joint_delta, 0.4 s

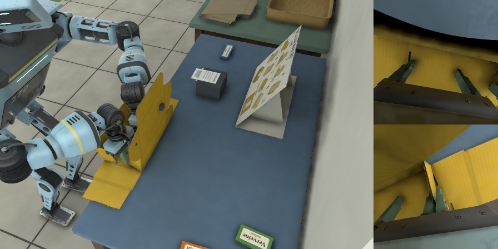R joints 118 25 -90 88 78 -86 74, 582 -109 809, 14 -3 -99, -17 -99 1, 3. L joints 120 15 -95 81 -102 79 -112, 595 44 796, 19 0 -98, 1 -100 0, 99. Torso joints 320. Base. Camera 1040 -701 1755, -24 64 -73, 94 35 -1

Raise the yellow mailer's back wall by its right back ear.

R475492492477483523485501 L488498494488496490496501 B500500500
